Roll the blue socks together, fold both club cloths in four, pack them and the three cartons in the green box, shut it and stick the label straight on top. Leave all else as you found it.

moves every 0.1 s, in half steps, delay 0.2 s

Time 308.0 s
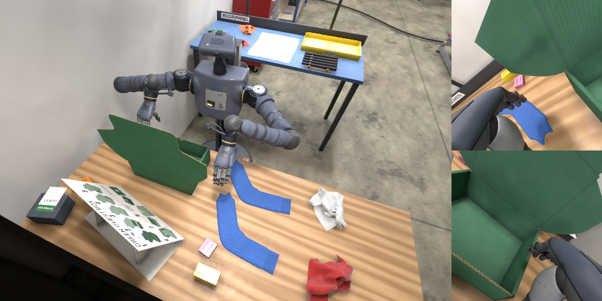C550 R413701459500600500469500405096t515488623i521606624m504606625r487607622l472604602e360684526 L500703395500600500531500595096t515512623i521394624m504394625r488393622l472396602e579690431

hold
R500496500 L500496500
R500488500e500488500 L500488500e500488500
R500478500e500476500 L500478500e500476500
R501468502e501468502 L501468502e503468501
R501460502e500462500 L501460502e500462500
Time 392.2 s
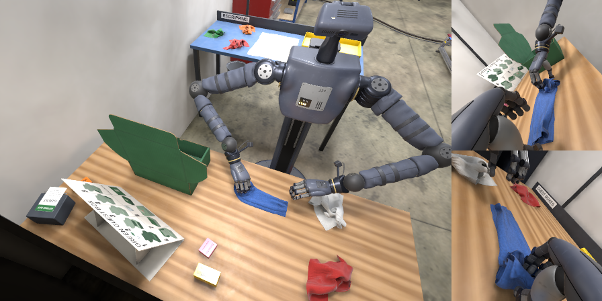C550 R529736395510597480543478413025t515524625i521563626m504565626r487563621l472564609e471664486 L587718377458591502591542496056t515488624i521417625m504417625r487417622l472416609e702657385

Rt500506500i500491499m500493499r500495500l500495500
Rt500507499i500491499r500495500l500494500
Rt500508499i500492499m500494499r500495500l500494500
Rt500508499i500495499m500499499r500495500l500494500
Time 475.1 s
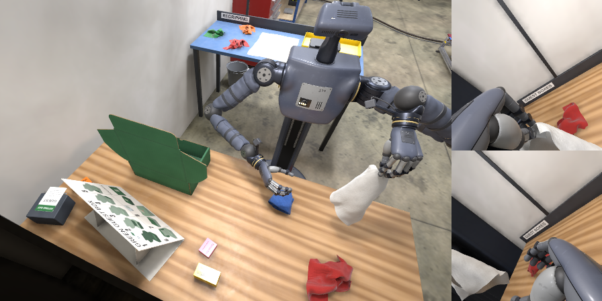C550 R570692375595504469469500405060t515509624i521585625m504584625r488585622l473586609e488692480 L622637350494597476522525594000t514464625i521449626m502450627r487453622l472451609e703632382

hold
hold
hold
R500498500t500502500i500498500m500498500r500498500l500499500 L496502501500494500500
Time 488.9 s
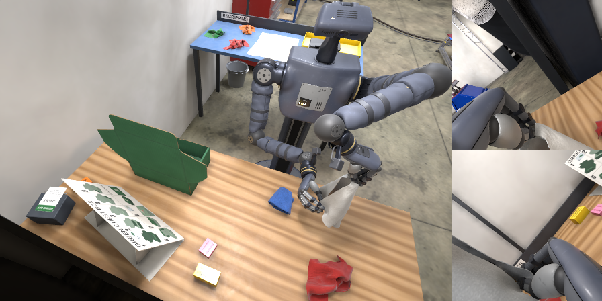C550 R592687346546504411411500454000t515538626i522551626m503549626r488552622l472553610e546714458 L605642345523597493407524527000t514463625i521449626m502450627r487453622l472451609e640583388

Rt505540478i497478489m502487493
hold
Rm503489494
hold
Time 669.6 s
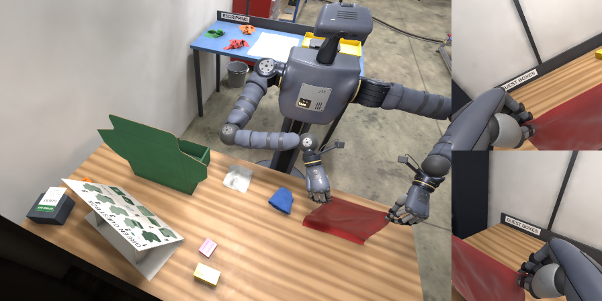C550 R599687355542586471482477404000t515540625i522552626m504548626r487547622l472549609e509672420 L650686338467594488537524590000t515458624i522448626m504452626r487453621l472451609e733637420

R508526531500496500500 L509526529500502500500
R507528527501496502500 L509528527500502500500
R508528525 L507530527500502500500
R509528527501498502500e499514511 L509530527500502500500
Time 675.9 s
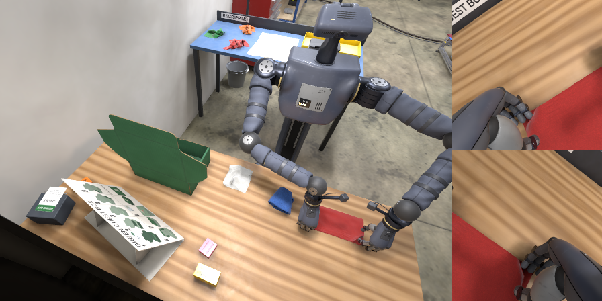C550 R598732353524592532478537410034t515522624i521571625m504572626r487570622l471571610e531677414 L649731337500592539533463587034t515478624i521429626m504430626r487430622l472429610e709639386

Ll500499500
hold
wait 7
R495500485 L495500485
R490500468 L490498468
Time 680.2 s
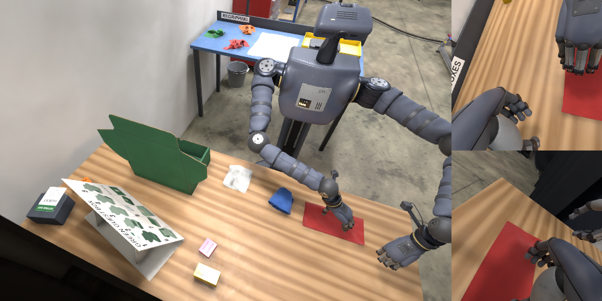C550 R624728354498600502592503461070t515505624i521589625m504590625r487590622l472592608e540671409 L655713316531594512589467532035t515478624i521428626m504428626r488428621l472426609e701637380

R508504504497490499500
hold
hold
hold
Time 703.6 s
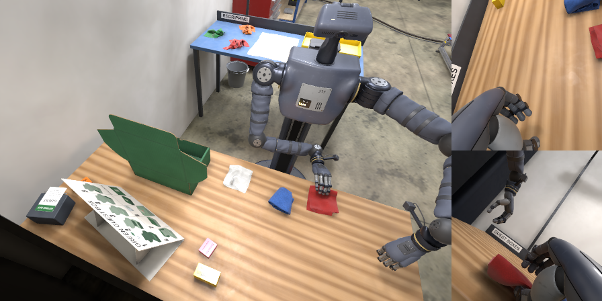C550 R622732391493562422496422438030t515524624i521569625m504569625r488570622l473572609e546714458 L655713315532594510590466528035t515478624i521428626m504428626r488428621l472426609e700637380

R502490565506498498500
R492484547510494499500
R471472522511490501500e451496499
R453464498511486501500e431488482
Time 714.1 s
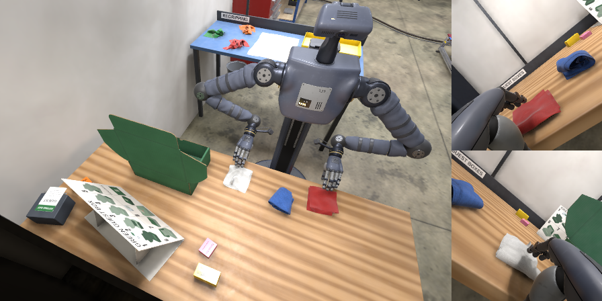C550 R530737433483589457469454417096t515487623i521606624m504606625r488607622l471604602e475672496 L627736401481585451530552580096t515513623i521395625m504394625r488393621l472396602e714682415

R498522492502500499500 L498532494504500499500
R498518494 L499524498
R499512498502500499500 L500514500502500499500
R500506500 L500508500
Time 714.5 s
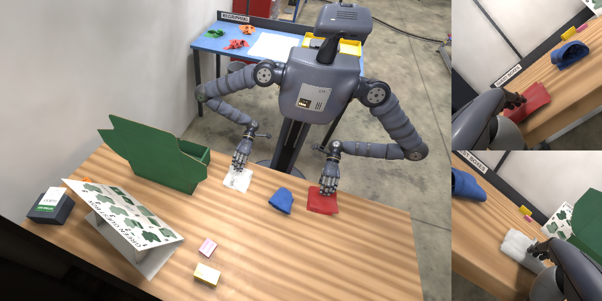C550 R529742432483589458468455416096t515487623i521606624m504606625r488607622l471604602e476673495 L626742400482587454531550581096t515513623i521395625m504394625r488393621l472396602e713684413

R500504500 L500504500
R501502502
R502500506498500501500 L501500504
R503502510496500501500 L502502508496500501500
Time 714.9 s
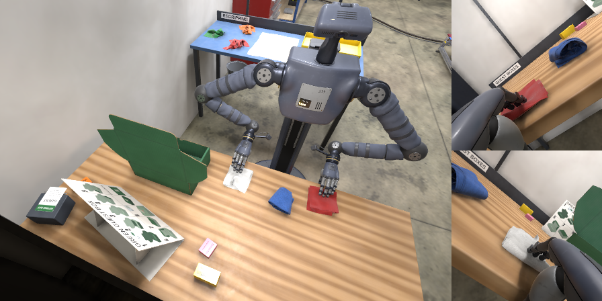C550 R529743432484590459468456416096t515487623i521606624m504606625r488607622l471604602e476674494 L626744400482587454531549581096t515513623i521395625m504394625r488393621l472396602e712684413

R505506515492500502500 L504504511494500502500
R508506518490500503500 L507504515492500502500
R510506524490500503500 L507504517490500503500
R509506527489500504500 L508506518490500503500
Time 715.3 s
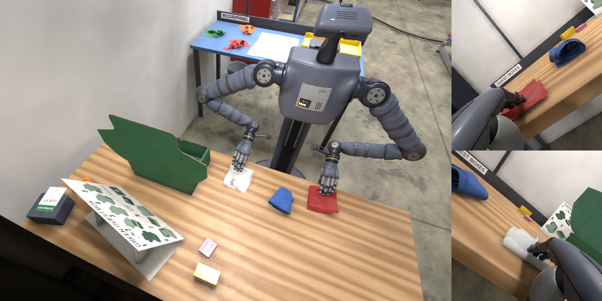C550 R530744435482587455469451418096t515487623i521606624m504606625r488607622l471604602e477676495 L627745402481585451530553579096t515513623i521395625m504394625r488393621l472396602e712686415

R511508526487500506500 L508508518490500503500
R511508526487500506500 L507506521491500505500
R511506526489500504500 L508506518489500506500
R511506526489500504500 L508506518489500504500
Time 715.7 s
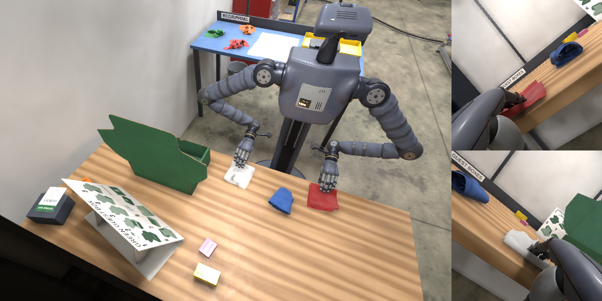C550 R532745440479582447471443423096t515487623i521606624m504606625r488607622l471604602e480681498 L629746406479580445529559575096t515513623i521395625m504394625r488393621l472396602e712688418

R510508524489500504500 L506506519490500503500
R509508522489500504500e515518500 L506506519492500502500
R507506523489500506500 L507504517492500502500
R508504518491500505500 L504504513492500502500
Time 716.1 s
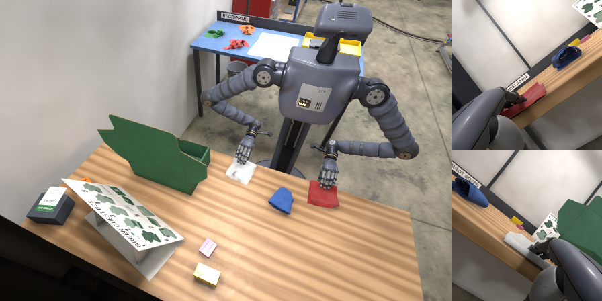C550 R534747445477577440473436428096t515487623i521606624m504606625r488607622l471604602e483684499 L630747409477576439527565571096t515513623i521395625m504394625r488393621l472396602e711690420

R507504515494500502500 L504504511494500502500
R504502511496500501500 L502502508496500501500
R502502506
L500500500498500501500
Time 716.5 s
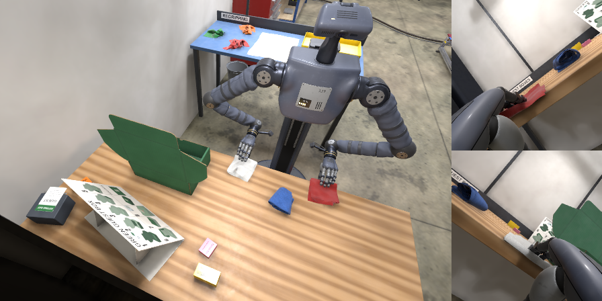C550 R535747449475572435475431432096t515487623i521606624m504606625r488607622l471604602e486687500 L631747412475572435526569567096t515513623i521395625m504394625r488393621l472396602e710692423

L500500500
hold
hold
hold
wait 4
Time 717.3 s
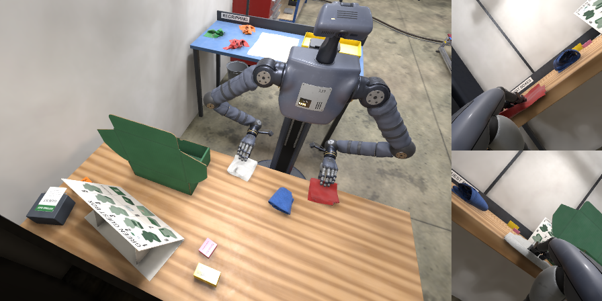C550 R535747449475572436475431432096t515487623i521606624m504606625r488607622l471604602e486687500 L631747412475571435526570567096t515513623i521395625m504394625r488393621l472396602e710692423

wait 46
R501500504 L501500504e496502495
R502500508e502500512 L503500510
R503500510e504500518 L504500511
R503500510498500501500e503500516 L504500511
R502500506
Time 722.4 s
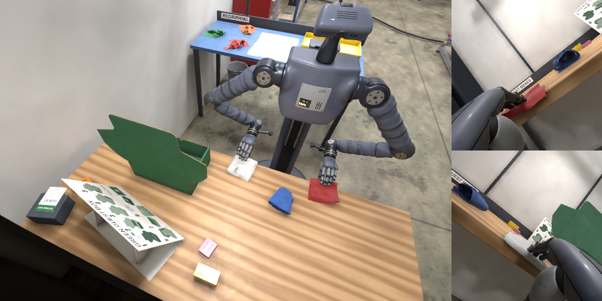C550 R536747450475572436475431432096t515487623i521606624m504606625r488607622l471604602e486687502 L632747414475571435526570567096t515513623i521395625m504394625r488393621l472396602e710693423

L501500504
R500500500
hold
hold
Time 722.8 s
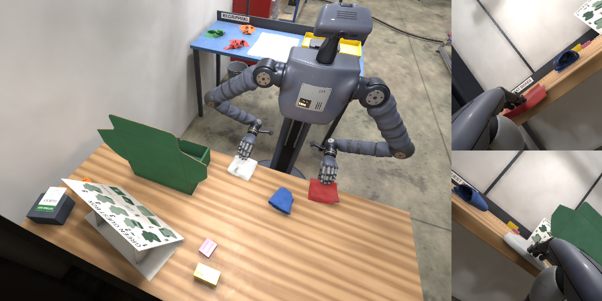C550 R536747451475572435475430433096t515487623i521606624m504606625r488607622l471604602e487687503 L632747415475571435526570567096t515513623i521395625m504394625r488393621l472396602e710693423

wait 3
R499494498t500510501i500492501m500495500r500495500l501497502 L499496498t500495501i500505501m500505500r500505500l500503502
R499488496t500517501i500485501m500488500r500488500l501491505 L499490496t500488502i500512501m500512500r500512500l500509504
R498488494498500501500t500516501i500486501m500488500 L498486494498500501500t500488501m500512500r500512500l500509504
R498488494t500513500i500488500m500488500r500489500l500492504 L498488494t500487500i500507499m500512500r500512500l500507503
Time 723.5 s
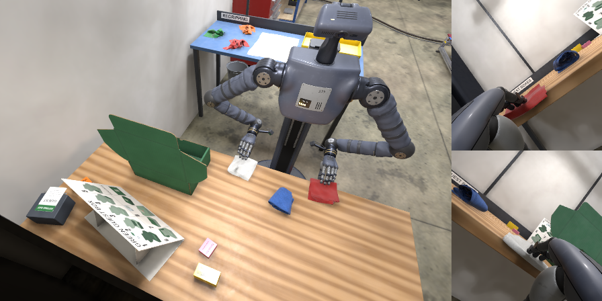C550 R536746450475572435475430433088t515496624i521598625m504601625r488601622l472602604e486687503 L632746415475572435526570567092t515508624i521401626m504399625r488398622l472399604e710693423

R499490496498500501500t500514500i500488500m500488500r500489500l500490503 L498492494498500501500t500489500i500507499m500512500r500512500l500507503
R499494496498500501500t500514500i500489500m500488500r500489500l500489502 L498494494496500501500t500488500i500510500m500512500r500512500l500514503
R498496494498500501500t500514500i500488500m500488500r500489500l500489501 L499496496t500486500i500511500m500512500r500512500l500517502
R498498494498500501500t500511500i500488500m500488500r500488500l500487500 L499496496t500489500i500511500m500512500r500512500
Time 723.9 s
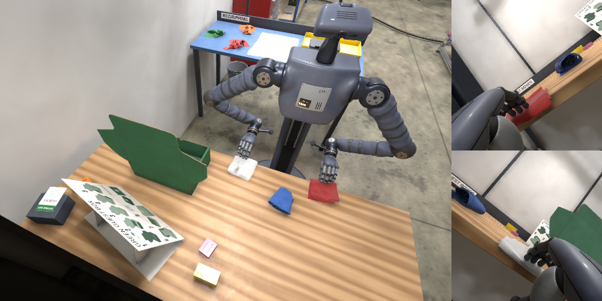C550 R535744449474571434475429434055t515514624i521582625m504586625r488587622l472588609e486686503 L631744413475570433525571565063t515492624i521413626m504415625r488414622l472411609e710692423

R499498496498500501500i500490500m500488500r500488500l500487500 L498496494499500503500t500490500i500511500m500512500r500512500l500510499
R499496496498500501500t500501500m500495500r500490500l500494500 L498496494t500491500i500511500m500505500r500505500l500504500
R499496496498500501500t500501500m500495500l500496500 L499496496498500501500t500498500i500506500m500505500r500505500l500504500
R497496497498500501500t500501500i500498500m500499500r500493500l500495500 L499496496t500497500i500504500
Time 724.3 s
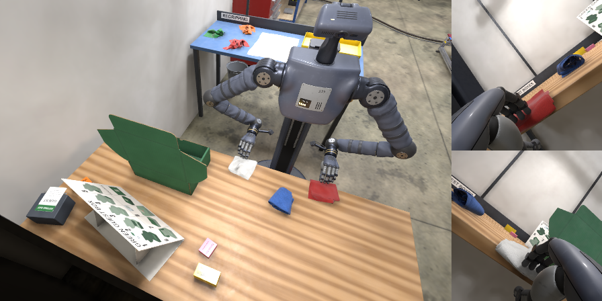C550 R535743448474570433476428435032t515524624i521570625m504572625r488573622l472573609e486686503 L631743412474569433525572565037t515479625i521427626m504428625r488428622l472427609e710692422

R497496497498500501500t500506499i500496499m500498500l500494500 L499496496498500501500i500502500m500502500r500507500l500506500
R498496494498500501500t500501500i500498500r500497500l500496500 L499496496t501493499i500505499m500502500r500506500l500506500
R498496494498500501500i500501500m500498500r500503500l500502500 L499496496498500501500t500498500i500502500m500501500r500503500l500503500
R499496496498500501500 L499496496498500501500i500499500r500497500l500497500
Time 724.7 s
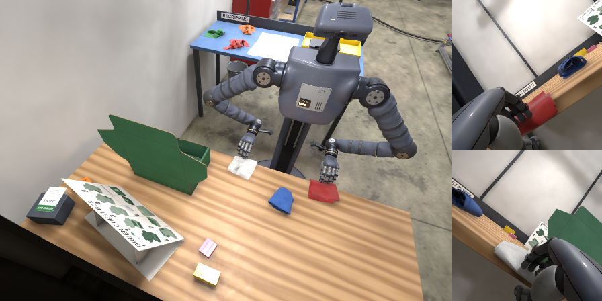C550 R535742447474568432476427436027t515527624i521567625m504571625r488566622l472568609e485686502 L631742411474568432524573564030t515476624i521432626m504430625r488433622l472432609e710692422

R499496496498500501500 L499496496498500501500
R499496496498500501500t500499500 L499496496498500501500
R499496496498500501500 L499496496498500501500
R499496496498500501500 L499496496498500501500
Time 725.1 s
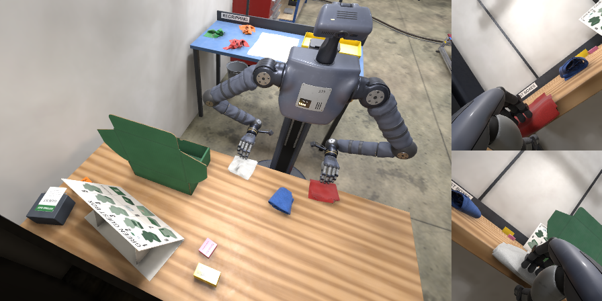C550 R534742446474568431476426437029t515525624i521569625m504569625r488570622l472571609e485686502 L630742411473567431524574563029t515475625i521431626m504431625r488431622l472429609e710692422

R499496496498500501500 L499496496498500501500
R499496496498500501500 L499496496498500501500
R499496496498500501500 L498496494498500501500
R496496495498500501500 L498496494498500501500
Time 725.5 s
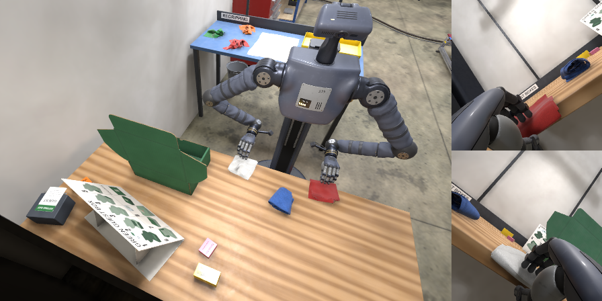C550 R534741445473566430476425438030t515524624i521569625m504569625r488570622l472571609e485685502 L630741410473566430524575562029t515475625i521431626m504431625r488430622l472429609e710691421

R496496495498500501500 L499496496498500501500
R499496496498500501500 L497496497498500501500
R499496498498500501500 L497496499498500501500
R500498500498500501500 L499498498498500501500
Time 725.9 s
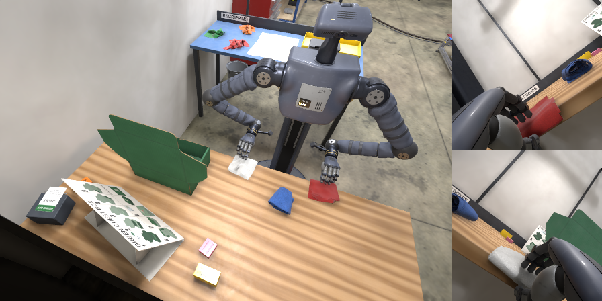C550 R534740445473565429477424439030t515524624i521569625m504569625r488570622l472571609e485685502 L630740409473565429523576561029t515475625i521431626m504431625r488430622l472429609e710691421

hold
hold
hold
R502502499493500504500t500493500i500507500m500507500r500507500l500508500 L503502501492500502500t500508500i500493500m500493500r500493500l500492500
R503504501485500507500 L503504501483500507500
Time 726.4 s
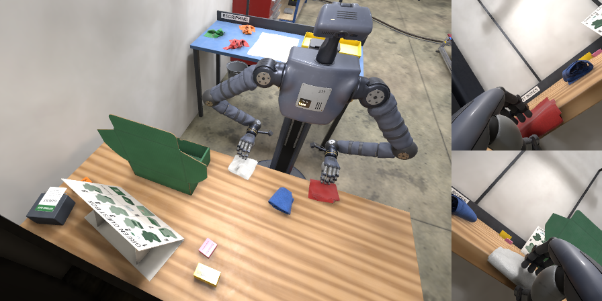C550 R533739444473564429477424440030t515524624i521569625m504569625r488570622l472571609e485685502 L630739408473564428523577560029t515475625i521431626m504431625r488430622l472429609e710691421

R501508504479500507500e523522514 L501512502480500509500e491520524
R501510504475500508500e528524522 L501518504478500509500e491524537
R501508504474500511500e530524520 L501512504476500510500m500499500e490524535
R502504499476500510500e528522516 L499506498474500511500e488520529
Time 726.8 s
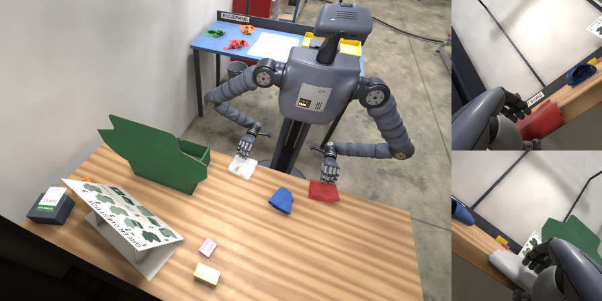C550 R534740444470554421481416450043t515518624i521576625m504576625r488577622l472579609e489690504 L630741408470553421519585550043t515482625i521424626m504424625r488424622l472421609e708695426

R499504492480500509500 L499504490477500507500
R496502489483500506500e516514505 L495502485483500506500e489512512
R496498487490500503500e509506510 L494498481e497506509
R496496489e502500508 L495496485e502500506
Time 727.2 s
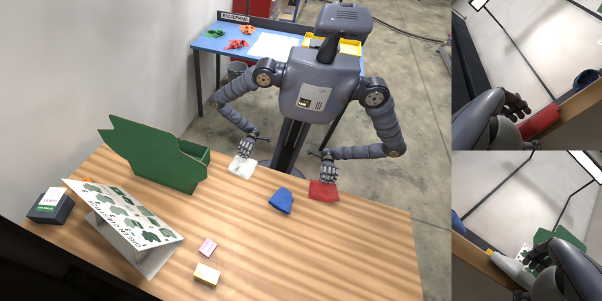C550 R534741443467537413487407465044t515517624i521576625m504576625r488577622l472579609e494694506 L630742407466536413513593534044t515483625i521424626m504424625r488423622l472421609e706699430

Re499498504 L497496490500500500500e503498503
R497500499500500500500
hold
R500500500
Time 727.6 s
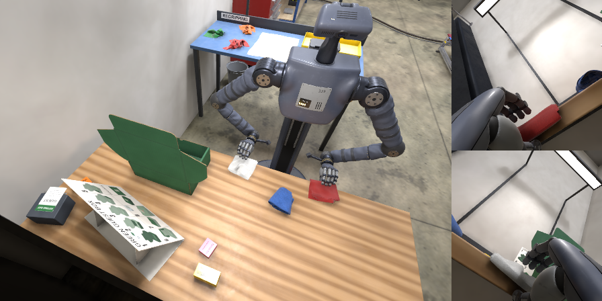C550 R533740441467534412488406468044t515517624i521576625m504576625r488577622l472579609e495694508 L629741404466534412512594532044t515483625i521424626m504424625r488423622l472421609e706699431

hold
Rt500505500i500496500m500496500r500495500l500495500 Lt500495500i500505500m500504500r500504500l501504500
R500498500i500495500m500495500r500494500 L501498502t500494500i500506500m500505500r500505500
R501496502t500505500i500495500m500495500l500495500e503498510 L501496502m500505500r500505500l500504500
Rt500504500i500495500m500495500r500494500l500495500e505498515 L503496501t500495500i500506500m500505500r500505500l500504500
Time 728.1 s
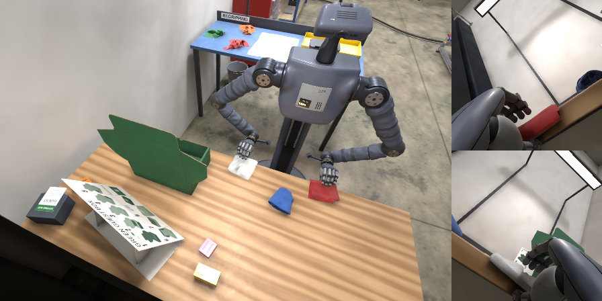C550 R533740441466534412488406468037t515521624i521573625m504573625r488573622l472575609e495694508 L629741404466534412512594532038t515480625i521427626m504427625r488426622l473424609e706699431

R501498504t500504500i500495500m500495500r500494500l500495500 L503494501t500495500i500506500m500505500r500505500l500504500
R501496504t500504500i500495500m500495500r500494500l500495500e504498513 L501494502t500495500i500506500m500505500r500505500l500505500
R501496502t500504500i500495500m500495500r500494500l501495500e505496515 L501496502t500495500i500506500m500505500r500505500l500505500
R501496502t500504500i500495500m500495500r500494500l501495500e504496513 L501496502t500495500i500506500m500505500r500505500l500505500
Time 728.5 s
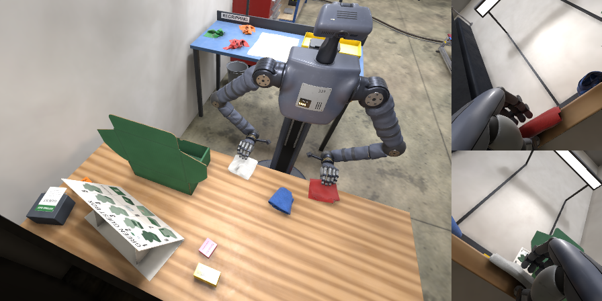C550 R533739442466534412488406468027t515525624i521567625m504567625r488566622l472570609e495693511 L629740405466534412512594532026t515475625i521434626m504433625r488432622l473429609e707698431

R503496501t500504500i500495500m500495500r500494500l500495500e504498511 L501494504t500494500i500506500m500505500r500505500l500505500
R503496503t500504500i500495500m500495500r500494500l500495500e502498508 L501494504t500495500i500506500m500505500r500505500l500505500
R501496502t500505500i500495500m500495500r500494500l500495500e499498504 L501494502t500494500i500506500m500505500r500505500l500506500
R499496503t500505500i500495500m500495500r500494500l500495500 L501496502t500494500i500507500m500505500r500505500l500506500
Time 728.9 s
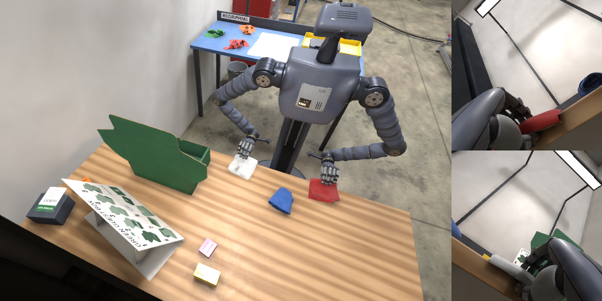C550 R533738443467534412488406468017t515529624i521561626m504561625r488559622l472564609e496693513 L629739405466534412512594532014t515469625i521441626m504439625r488438622l472435609e708698431

Rt500505500i500494500m500495500r500494499l500495500 L501496502t500494500i500507500m500505500r500505500l500506500
R501500502t500505500i500494500m500495500r500494499l500495500 L501498502t500493500i500508499m500506500r500505500l500506500
R501502502t500505500i500494500m500495500r500494500l500495500 L501502502t499492499i500508498m500506500r500505500l500506500
R501502502t500506500i500493499m500495500r500495500l500495500 Lt499491499m500506499r500506500l500506500
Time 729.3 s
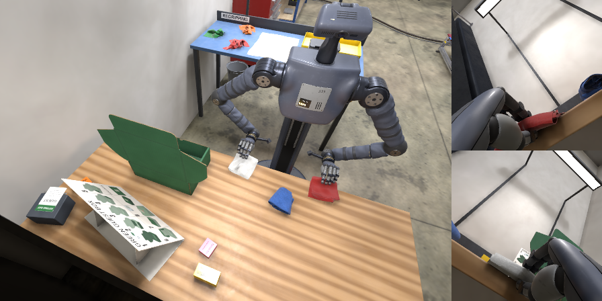C550 R533738443467534412488406468006t515534625i521555626m504555626r488552622l472558609e496692513 L629738406466534412512594532004t516465626i521447626m504444626r488444622l472442610e708697431

Rt500507499i500492498m500494499l500495500 Lt500495499i500504499m500507499r500506500l500506500
Rt499503499m500494499l500495500 Lm500507499r500506499l501505500
Rt499508498m500498499 Lt501488497i499507498m500503498r500504499
Rt500514496i499492497m500497498 Lt501482495i498509497m501504497
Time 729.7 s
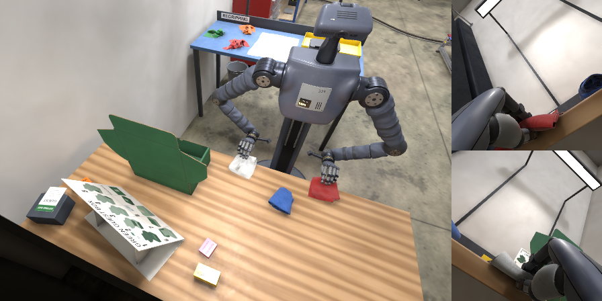C550 R533738443466534412488406468001t516535626i521552626m504551626r487548622l472551609e496692513 L629738406466534412512594532002t514466626i522448626m503448627r487451622l472449610e708698431

Rt501519494i499490496m500497497 Lt502478493i498511496m501505497
Lm501506497
hold
Rm501495498
hold
Le505500523
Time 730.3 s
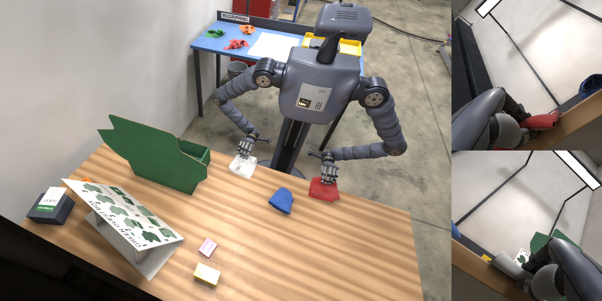C550 R533738443466534412488406468001t516536625i522552626m504551625r487548622l472549609e496692513 L629738406466534412512594532001t514464626i521448626m504447626r487451622l473451610e708698431

Le513500546
Le515500554
Le511500555
Le508498558
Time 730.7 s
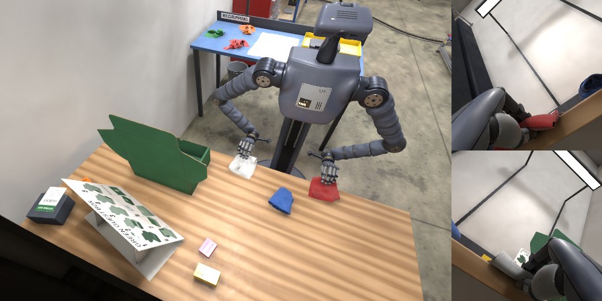C550 R533738443466534412488406468001t516536625i522552626m504551626r487548622l472549609e496692513 L629738406466534412512594532001t514464626i521448626m504447626r487451622l473451610e709697436

Le510498577
Le504498566
Le498498559
Le494498561
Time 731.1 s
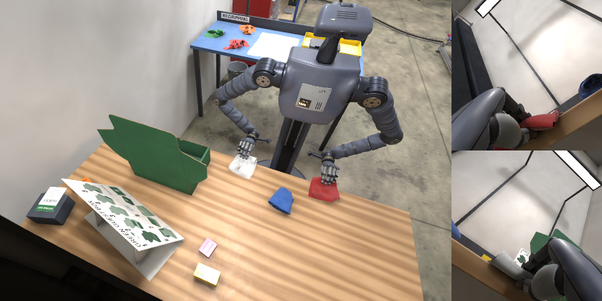C550 R533738443466534412488406468001t516536625i522552626m504551626r487548622l472549609e496692513 L629738406466534412512594531001t514464626i521448626m504447626r487451622l473451610e712697452

Le492498561
Le489498563
Le484498562
Le480498561
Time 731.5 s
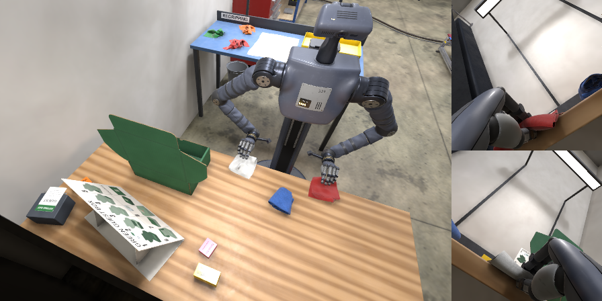C550 R533738443466534412488406468001t516536625i522552626m504551626r487548622l472549609e496692513 L629738406466534412512594532001t514464626i521448626m504447626r487451622l473451610e711696466

Le476498562
Le472498562
Le467498559
R499492498502500499500 L499492496502500499500
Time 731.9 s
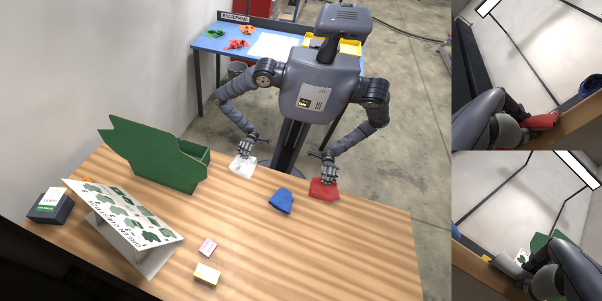C550 R533738443466534412488406468001t516536625i522552626m504551626r487548622l472549609e496692513 L629738406466534412512594532001t514464626i521448626m504447626r487451622l473451610e707695476

R498476492504500499500 L498478492504500499500
R496460480510500497500 L496460482508500498500
R492446469513500496500 L492442469513498496500
R488440462515500493500 L488440464515500495500e511478520
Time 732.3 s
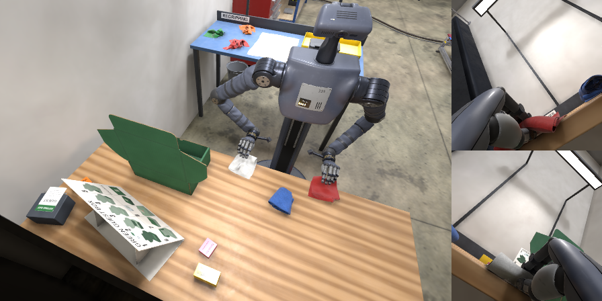C550 R533733441467538414487408464001t516536625i522552626m504551626r488548622l472549609e493689514 L629734404467537413513593535001t514464626i521449626m504447627r487452622l473451610e706693484

R486442458515498493500 L487442460515500495500
R485448452515494495500 L485446454515504493500
R485452446515492495500 L485450448515508493500
R486454444513488496500 L486454444515510493500
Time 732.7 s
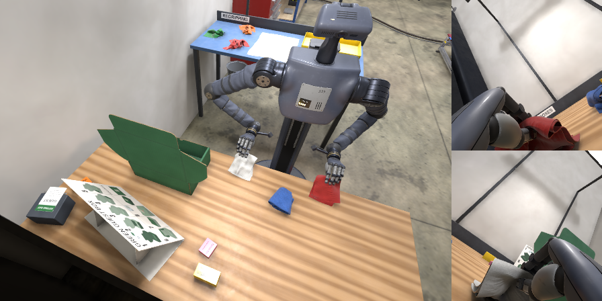C550 R530721432470550418484413453001t516536625i522552626m504551626r488547622l472549609e484680512 L626721395468549419518587546001t514464626i521449626m504447627r487452622l473451610e706689488

R486456444513486496500 L486456444513510494500e449524523
R487464447514482498500 L490464449513514494500e419534537
R492476454514478498500 L494472456511518494500
R493484458514476498500 L498480461510520493500
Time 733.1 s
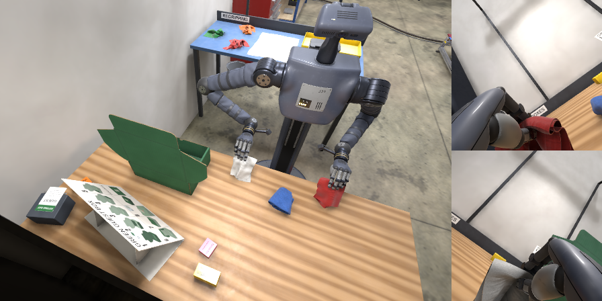C550 R528713420480559422487420442001t516536625i522552626m504551626r488547622l472549609e477669507 L623713383464559428527581553001t514464626i521449626m504447626r487452622l473451610e695694493

R494488456514474498500 L500488460512522492500e401552488
R493488454515472500500 L500492460514524491500e479544442
R495488453515472500500 L504492459514524491500e527538420
R499486456515472500500 L506490460514522491500e545528412
